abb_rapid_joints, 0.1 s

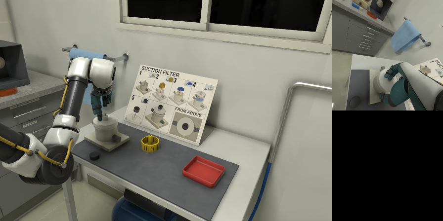R joints 24 17 109 37 -98 -20, 509 -246 166, 0 0 -100, 83 56 0, 43, tips 15 18 124, 24 75 126, 6 76 125, -10 40 66, -21 39 59. Torso joints 456. Base. Camera -234 -650 568, 89 17 -42, 20 -98 4
MoveAbsJ [24.3,16.9,108.8,36.9,-97.8,-19.9], vmax, fine, tool0;
g_MoveTo 43.1;
Set_thumb [14.8,17.6,124.3];
Set_index [24.0,75.5,125.6];
Set_middle [6.3,75.9,125.1];
Set_ring [-9.8,40.2,65.8];
Set_little [-21.2,38.9,59.2];
Set_torso [456.2];
Set_base [0.0,0.0,0.0];

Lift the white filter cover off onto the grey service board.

MoveAbsJ [31.8,11.9,99.2,29.1,-96.3,-19.9], vmax, fine, tool0;
g_MoveTo 43.5;
Set_thumb [14.7,17.8,124.3];
Set_index [24.0,75.9,125.6];
Set_middle [6.3,76.1,125.1];
Set_ring [-9.9,40.5,65.0];
Set_little [-21.0,38.9,59.3];
